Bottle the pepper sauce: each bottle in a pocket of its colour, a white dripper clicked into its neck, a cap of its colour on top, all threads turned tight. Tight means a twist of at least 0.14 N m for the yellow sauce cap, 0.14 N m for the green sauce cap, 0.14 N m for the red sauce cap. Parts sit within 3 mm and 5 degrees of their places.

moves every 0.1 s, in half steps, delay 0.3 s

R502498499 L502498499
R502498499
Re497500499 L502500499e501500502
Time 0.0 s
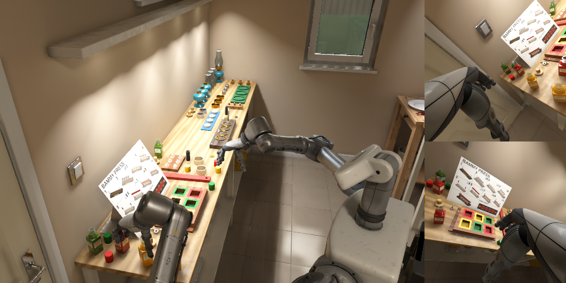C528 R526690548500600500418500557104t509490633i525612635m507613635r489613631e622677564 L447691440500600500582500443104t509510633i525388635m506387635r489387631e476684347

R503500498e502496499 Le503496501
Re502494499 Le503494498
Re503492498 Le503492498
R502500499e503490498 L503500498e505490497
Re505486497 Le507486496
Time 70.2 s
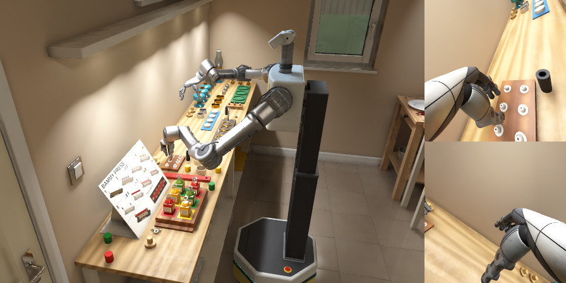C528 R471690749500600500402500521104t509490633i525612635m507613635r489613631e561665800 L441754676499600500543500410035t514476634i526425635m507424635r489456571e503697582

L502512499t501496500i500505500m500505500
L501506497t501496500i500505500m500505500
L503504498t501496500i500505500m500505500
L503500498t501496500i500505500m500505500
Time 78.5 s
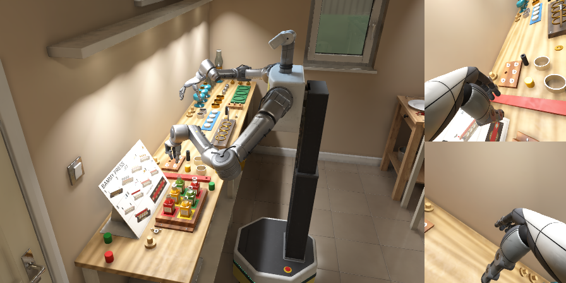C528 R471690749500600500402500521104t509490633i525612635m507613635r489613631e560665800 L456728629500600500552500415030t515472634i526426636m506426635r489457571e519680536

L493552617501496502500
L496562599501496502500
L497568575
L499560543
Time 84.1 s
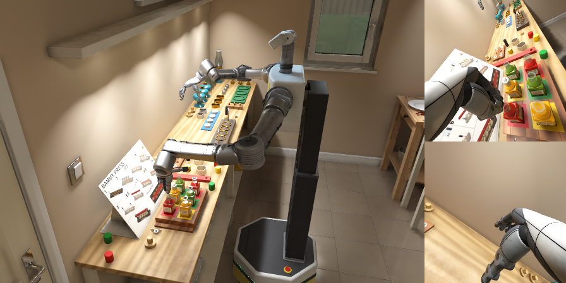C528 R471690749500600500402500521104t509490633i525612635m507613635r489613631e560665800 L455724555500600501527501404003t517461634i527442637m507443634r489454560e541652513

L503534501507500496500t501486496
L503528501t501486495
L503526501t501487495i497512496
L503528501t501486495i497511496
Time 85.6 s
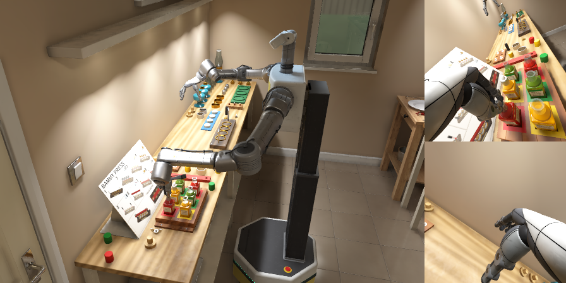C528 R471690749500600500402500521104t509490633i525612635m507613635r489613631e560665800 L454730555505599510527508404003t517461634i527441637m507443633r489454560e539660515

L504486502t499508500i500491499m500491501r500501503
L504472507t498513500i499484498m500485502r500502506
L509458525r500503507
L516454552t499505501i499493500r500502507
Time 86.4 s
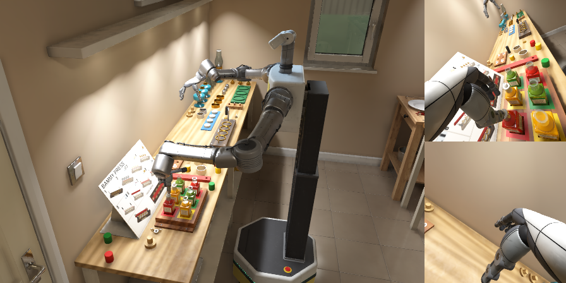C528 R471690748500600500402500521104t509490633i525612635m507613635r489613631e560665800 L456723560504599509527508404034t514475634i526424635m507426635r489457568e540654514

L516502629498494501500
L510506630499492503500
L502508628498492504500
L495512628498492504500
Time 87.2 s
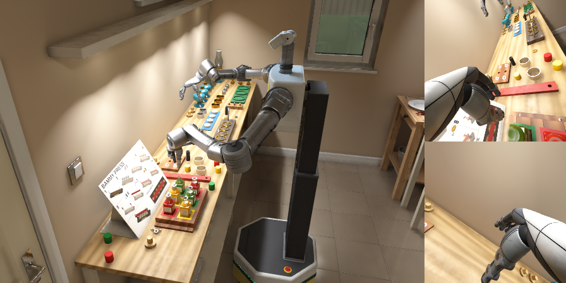C528 R471690749500600500402500521104t509490633i525612635m507613635r489613631e560665800 L461722613502600504535503407031t515473635i526426636m507426635r489457571e525666525

L451538611498494504500
L448544605497494502500
L446552599497496502500
L448562591498496504500
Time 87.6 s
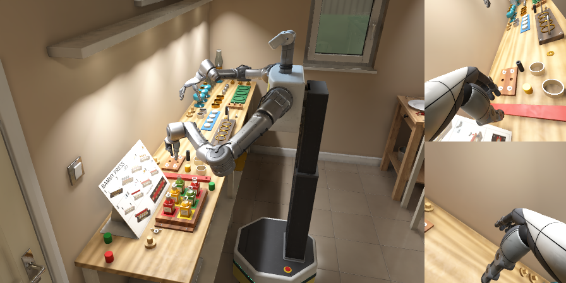C528 R471690749500600500402500521104t509490633i525612635m507613635r489613631e560665800 L454727635502600502540501408031t515473635i526426636m507426635r489457571e514677540

L458570573
L471570551
L482558528
L492540510
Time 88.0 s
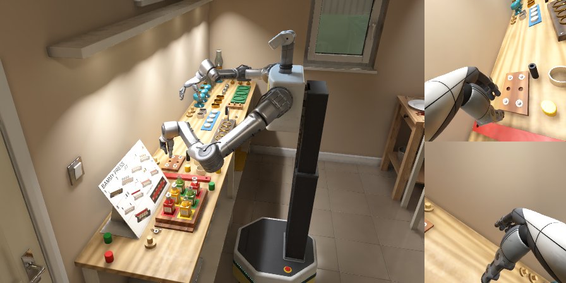C528 R471690749500600500402500521104t509490633i525612635m507613635r489613631e560665800 L442740659501600499543499410031t515473635i526426636m507426635r489457571e502689566

L498522501
hold
hold
hold
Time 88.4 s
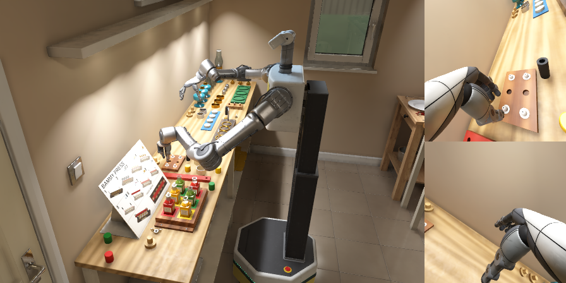C528 R471690749500600500402500521104t509490633i525612635m507613635r489613631e561665800 L438751665500600499543499410031t515473635i526426636m507426635r489457571e502693573

L502504496t501495500i500505500m500504500
L501512494t501494500i500507500m500505500
L501522494t501494500i499507500m500505500
L502530496t501495500i499507500m500505500
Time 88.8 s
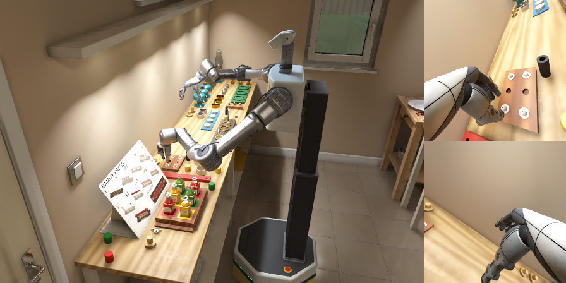C528 R471690749500600500402500521104t509490633i525612635m507613635r489613631e561665800 L438751664500600499543500410029t515472635i526427636m507427635r489457571e502693573

L503526498t501495500i500507500m500505500
L504518500t501495500i500507500m500505500
Lt501495500i500507499m500506500
Lt501495500i500507499m500506500
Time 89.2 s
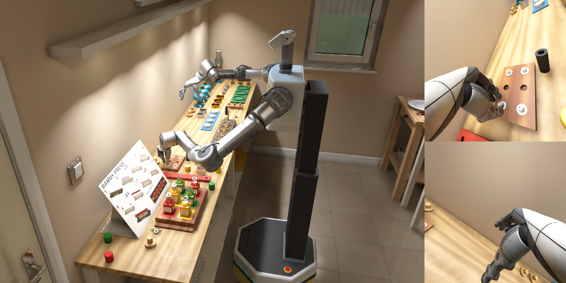C528 R471690749500600500402500521104t509490633i525612635m507613635r489613631e561665800 L438756664500600499543499410016t516465635i525435636m507433636r489457571e503695574

L501498497t500500499i500502500m500506500
Lt500498499i499502499m500501499
Lt501491497i499504498m500502498r500500499
Lt502485496i499506497m500504497r500500497
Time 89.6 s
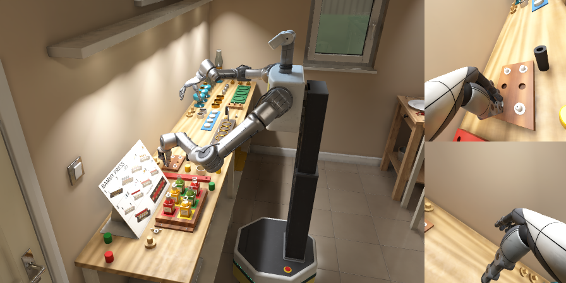C528 R471690749500600500402500521104t509490633i525612635m507613635r489613631e561665800 L438758664500600499543499410006t516462635i526441636m507439636r489457571e504696574

Lt501487496i499506498
L502496499t501488497r500500497
L502486499t501489497i498507498r500500497
L503470498t501489497m499505498r500500497
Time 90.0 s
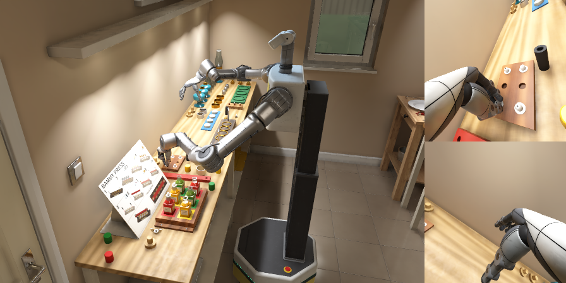C528 R471690749500600500402500521104t509490633i525612635m507613635r489613631e561665800 L438758664500600499543499410004t517460634i527442636m507439635r489457569e504696574

L507446489502500499500t501489497r500500497
L511428477
L519418451t501488496m500506497r500499497
L530420427t501487495i498507497r500499497
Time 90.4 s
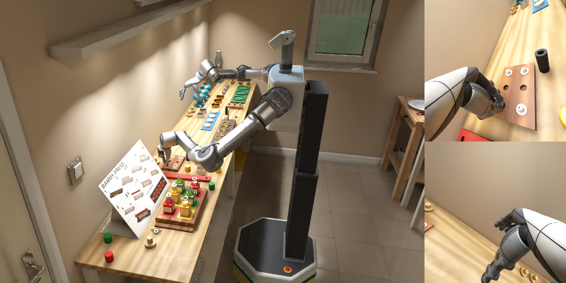C528 R471690749500600500402500521104t509490633i525612635m507613635r489613631e561665800 L438752663500600500543500410003t517460634i526442636m506439635r489457565e503694572

L536430407t501486495i497508497m500507497
L540440398t501486495r500499498
L542452394t501486495
L543460391t501486496r500498499e548444407
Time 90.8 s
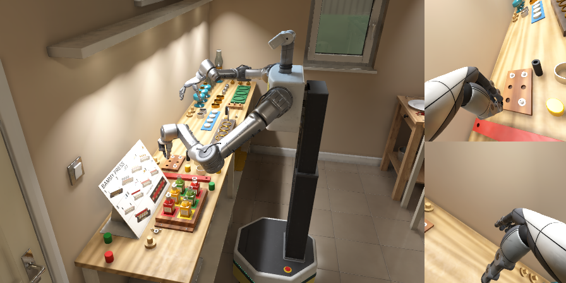C528 R471690749500600500402500521104t509490633i525612635m507613635r489613631e561665800 L442738652500600500543500410003t517460634i526442636m507439635r489456562e504688561

L544468388t501486496
L544474385t501486496
L546480384t501486495
L544486385t501486495
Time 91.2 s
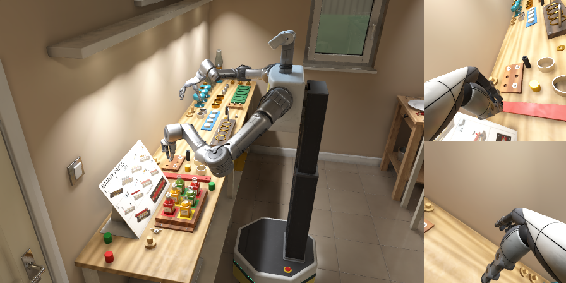C528 R471690749500600500402500521104t509490633i525612635m507613635r489613631e561665800 L451728630499600500543500410003t517460634i525442636m507439635r489454561e514678540

L542490396t501486495
L535494412t501486495
L526496439t500486495
L516498462t500486495
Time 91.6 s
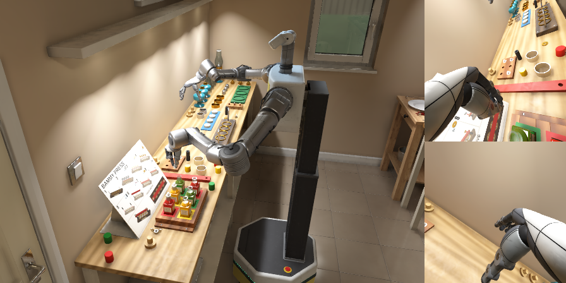C528 R471690749500600500402500521104t509490633i525612635m507613635r489613631e561665800 L460724603500600500543501410003t517460634i526442636m507439635r489454560e532661519

L509500480t500486495
Lt500486496
Lt500486496
Lt500486495
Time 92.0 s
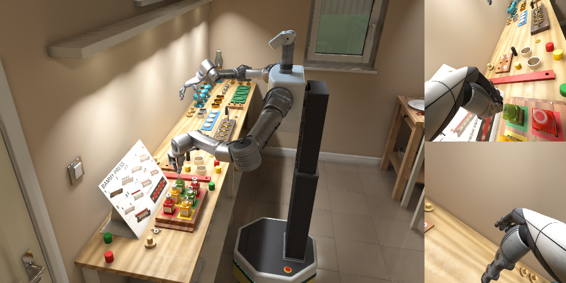C528 R471690749500600500402500521104t509490633i525612635m507613635r489613631e560665800 L464724594500600500543500410003t517460634i526442636m507439635r489454560e538654515

Lt500486495
Lt500486495
L504496502t500486495
L503496505t500486495
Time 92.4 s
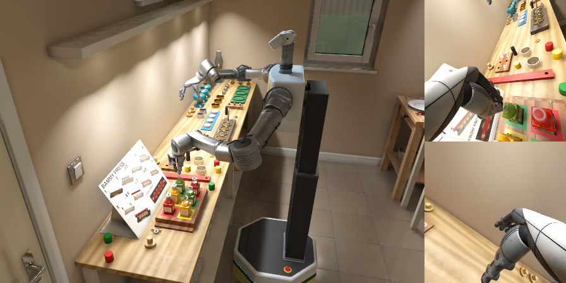C528 R471690749500600500402500521104t509490633i525612635m507613635r489613631e560665800 L464724594500600500543500410003t517460634i526442636m507439635r489454560e538654515

Lt500486495
Lt500487495
Lt500487496
Lt500487496
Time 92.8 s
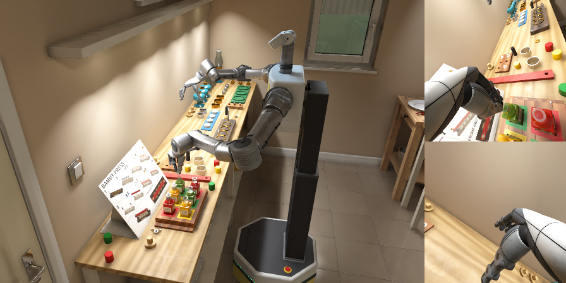C528 R471690749500600500402500521104t509490633i525612635m507613635r489613631e560665800 L464724594500600500543500410003t517460634i526442636m507439635r489454560e538654515

L503502498503500501500t499486496
L504508495507500500500t499486495
L504518495509500499500t499486495
L505530497507500500500t499486495
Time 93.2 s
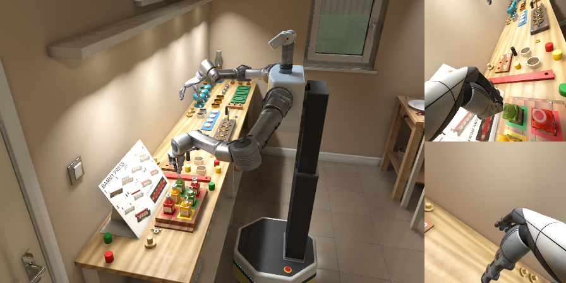C528 R471690749500600500402500521104t509490633i525612635m507613635r489613631e560665800 L464724594500600501543501410003t517460635i525442636m507439635r489454560e538654515

L504534500t499486495
L503530501t499486495
L502528499t499486495i499507497
L502530499t501485495
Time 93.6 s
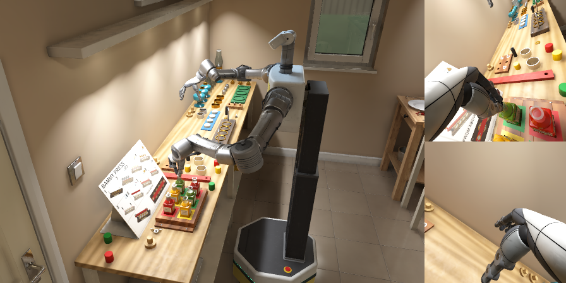C528 R471690749500600500402500521104t509490633i525612635m507613635r489613631e560665800 L464729594501600506543505410003t517460634i525442636m507439635r489454560e539656514

L502530496t502484495
Lt502484495i498506498
Lt502484495
Lt502484495
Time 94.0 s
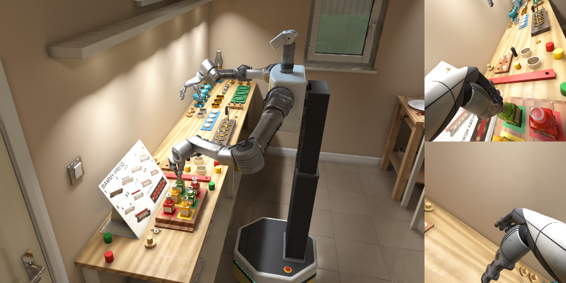C528 R471690749500600500402500521104t509490633i525612635m507613635r489613631e560665800 L464729594499600506543506410003t517461635i526444635m507441634r489454560e539658515

Lt502484495
L504526495t501492498i499503499m500503499
L504516495t500499500i501500500m500501500
L502510496t500501500i500499500m500499500
L503506498i500499500
L504504500500500500500t500501500i500498500m500498500
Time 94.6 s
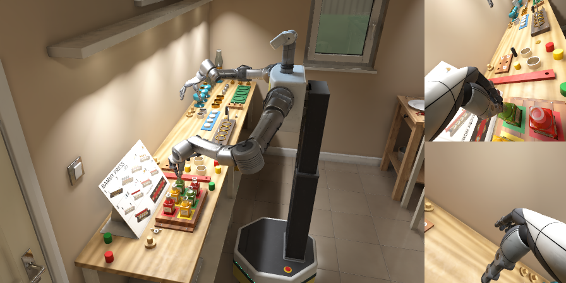C528 R471690749500600500402500521104t509490633i525612635m507613635r489613631e560666800 L464729594500600506543506410003t517462635i526443635m507441635r489454560e539658515

L504500500499500503500t500501500i500498500m500498500
L503490501499500503500t499505499i500493500m500494500
L502478503t499509499i500486500m500489500r500502505
L498470520t498510500i500482500m500486501r500501506
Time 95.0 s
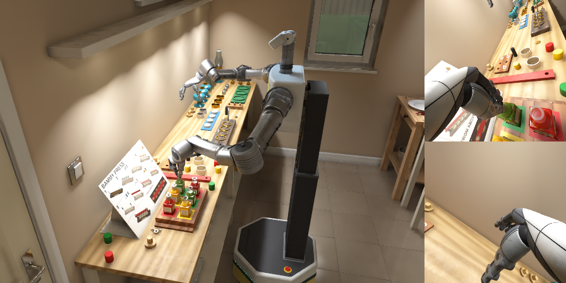C528 R471690749500600500402500521104t509490633i525612635m507613635r489613631e560665800 L464729594500600507543506410006t516463635i526443635m507440634r489454560e539658515

L493470546t499506500i500488501m500491501r500501507
L486480579i500496500m500497500r500501506
L479494607498500501500i500501500m500501500
L476508625496500500500m500501500r500501503
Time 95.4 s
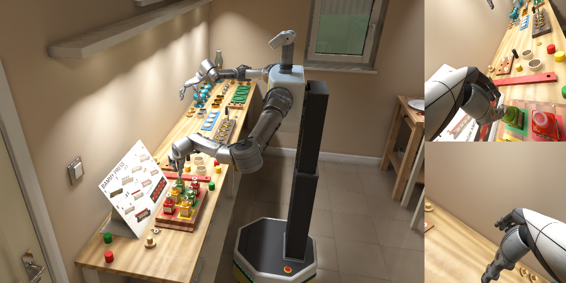C528 R471690749500600500402500521104t509490633i525612635m507613635r489613631e560665800 L463725598499600506543506410031t515473634i526425635m507425635r489455566e537657515

L475516631496500500500
L474522629496500500500
L478530627496500500500
L477542622497500502500
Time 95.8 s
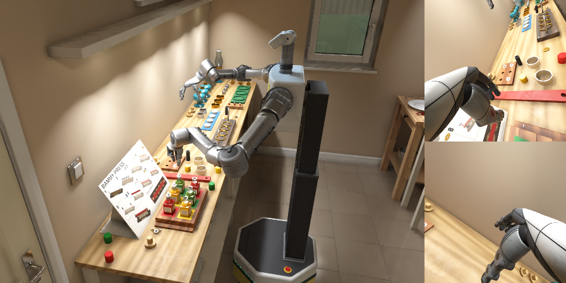C528 R471690749500600500402500521104t509490633i525612635m507613635r489613631e560665800 L458726623500600504543503410031t515473634i526426635m507426635r489457571e523672529

L478554617497500502500
L481564601
L486576579
L491572550499500503500
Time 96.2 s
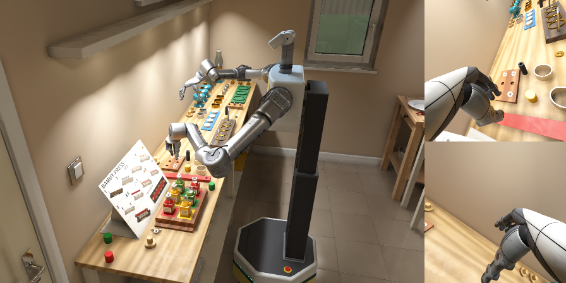C528 R471690749500600500402500521104t509490633i525612635m507613635r489613631e560665800 L453733646500600501543501410031t515473634i526426635m507426635r489457571e512683545

L498556523
L501532506501500502500
L503514498
hold
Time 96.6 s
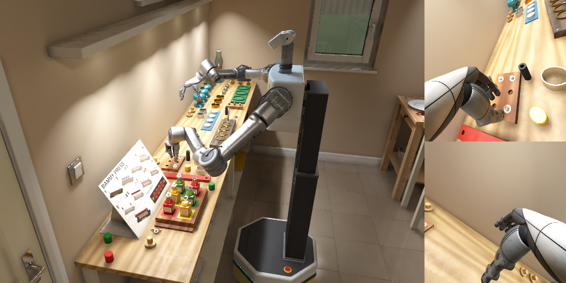C528 R471690749500600500402500521104t509490633i525612635m507613635r489613631e560665800 L450747661500600499543499410031t515473634i526426635m507426635r489457571e507694563

hold
hold
hold
hold
L501498497
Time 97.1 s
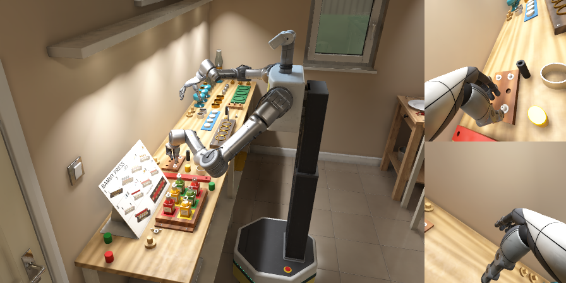C528 R471690749500600500402500521104t509490633i525612635m507613635r489613631e561665800 L450751662500600500543500410031t515473634i526426635m507426635r489457571e508696565

hold
L501498497
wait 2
L502506499t500499500m500501500
L502514499t501496500i500504500m500505500
L502524499
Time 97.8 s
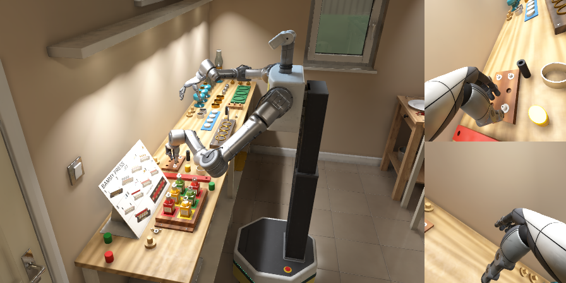C528 R471690749500600500402500521104t509490633i525612635m507613635r489613631e560665800 L450751661500600500543500410031t515473634i526426635m507426635r489457571e508696565

L502530499t501496500i500504500m500505500
L502528499t501496500i500504500m500505500
L503520498i500504500m500505500
Lt500497500i500504500m500505500
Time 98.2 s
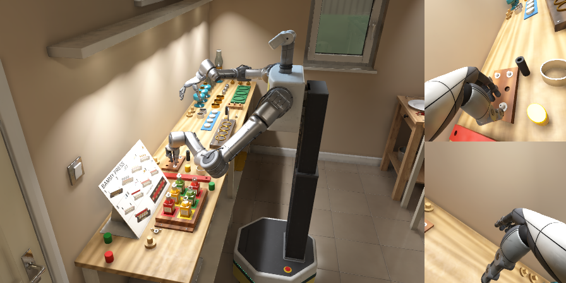C528 R471690749500600500402500521104t509490633i525612635m507613635r489613631e560665800 L450754661500600500543500410024t515470634i526429635m507431635r489457571e509697565

L502502499t500497500i500504500m500505500
Lt501497500i500504500m500505500
L502498499t501497500i500504500m500505500
Lt501496500i500504500m500505500
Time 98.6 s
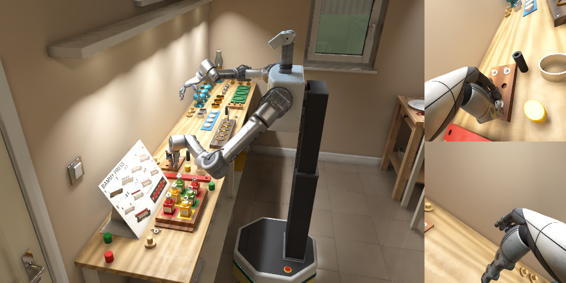C528 R471690749500600500402500521104t509490633i525612635m507613635r489613631e560665800 L450758661500600500543500410013t516465634i526435635m507437635r489457571e510699566

Li500504500m500505500
Lt500501500i500504500m500499500
L502498499i500505500m500499499
L502486499
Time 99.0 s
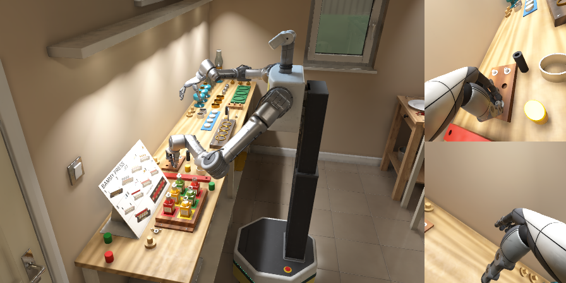C528 R471690749500600500402500521104t509490633i525612635m507613635r489613631e561665800 L450758661499600500543500410007t516463634i526439635m507442636r489457571e510699566

L502468496t501493498i499501499m500505498
L508442486t501488497i499501498m500506498r500500497
L515422472502502499500t501490498i499500499m500505499
L527416445502506499500t501491498i499503499r500500497
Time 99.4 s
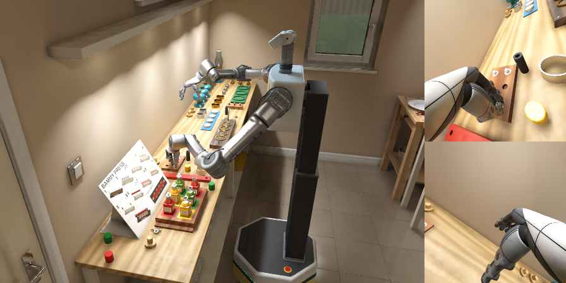C528 R471690749500600500402500521104t509490633i525612635m507613635r489613631e560665800 L450755661499600500543500410007t516465634i526442636m507442635r489457571e510698565

L539420419499514498500t501491498i499505499m499506498r500500497
L548432402499522498500t501490497i498506498m499507497r500500497
L551444396499530498500t501488496i498506497m499507496r500500497
L553454392499538498500t501486495i498507497m500507496r500499497
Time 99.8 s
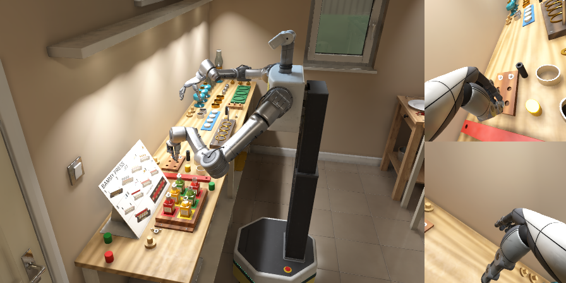C528 R471690749500600500402500521104t509490633i525612635m507613635r489613631e561665800 L455739651499600500539500408004t516462634i526440635m507442636r489457567e510689552

L553462392501542497500t501486495r500499497
L555470391501544497500t501486496r500499497
L554474389499544498500t501487496
L554480386499542498500t501487496r500499498
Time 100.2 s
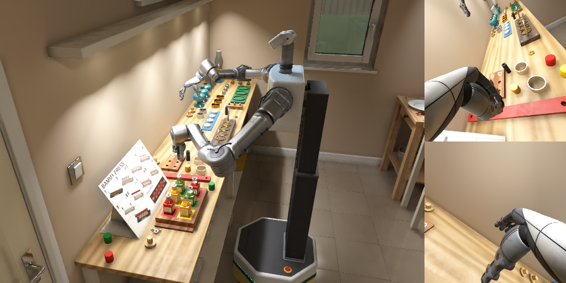C528 R471690749500600500402500521104t509490633i525612635m507613635r489613631e561665800 L465729628499600500514500401004t517462634i525441635m507443635r489456563e518671532

L555486388500538496500t501486496
L551490396500530496500t501486496r500498499
L543492410499520498500t501486496
L532496433499510498500t501486496
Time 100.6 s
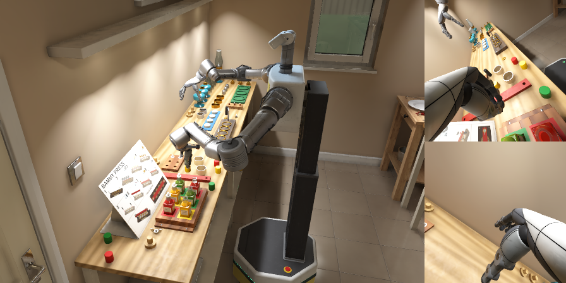C528 R471690749500600500402500521104t509490633i525612635m507613635r489613631e560665800 L475725608499600500487500401004t517462634i525441635m507443635r489455561e527659522

L521498459499504498500t500486495m499508496
L512498481t500486495
L506498494t500486495i499506498
Lt500487496
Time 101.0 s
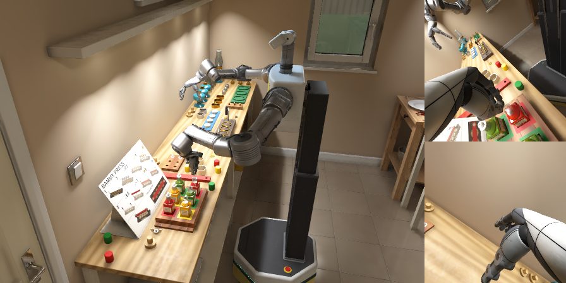C528 R471690749500600500402500521104t509490633i525612635m507613635r489613631e560665800 L482724591499600500475500403004t517462634i525441635m507443635r489453560e537649515

Lt500487496
Lt500487496
Lt500487496
Lt500487496
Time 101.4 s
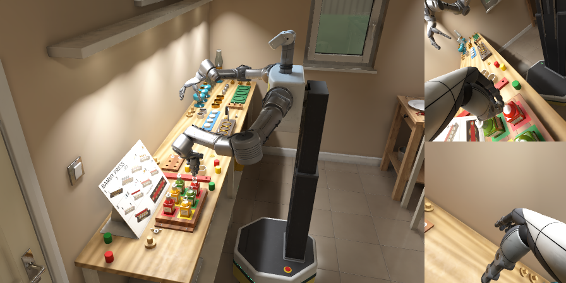C528 R471690749500600500402500521104t509490633i525612635m507613635r489613631e560665800 L483724589500600500475500403003t517462634i526441635m507443635r489453560e538647514

L504498502t500487496
Lt500487496
Lt500487496
Lt500487496
Lt500487496
L503500501502500503500t500487496
